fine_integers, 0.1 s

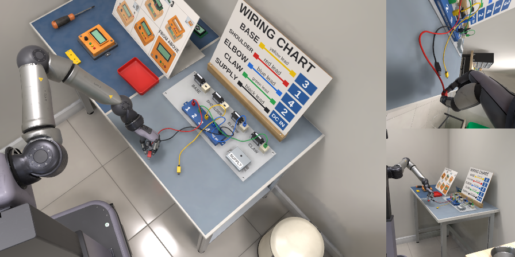R 91 -441 59, -50 28 -82, -50 -87 1, 4, tips 12 27 104, 13 50 105, 6 37 55, -9 35 49. Base. Camera -394 -377 1286, 38 -18 -91, -38 -93 2
9116,-44065,5936,-27600,7428,8775,366,1242,2726,10409,1321,4956,10491,566,3747,5512,-876,3531,4869,0,0,0

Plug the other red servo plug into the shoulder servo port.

10368,-45077,8218,-27420,10701,5633,0,1342,3026,10309,1421,4656,10391,564,3749,5560,-823,3533,4937,10,5,3
